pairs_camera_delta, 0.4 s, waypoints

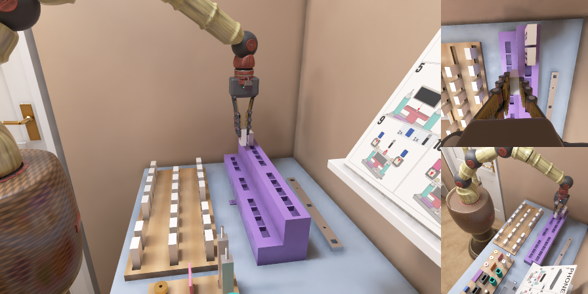R 78 -61 947, 1 92 38, 99 -6 12, 17. Base. Camera 1303, -2 -93 -38

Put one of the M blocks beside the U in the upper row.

position x=+38 y=+8 z=+18 rotation rx=+0.2 ry=+0.3 rz=-0.7 grip=-5
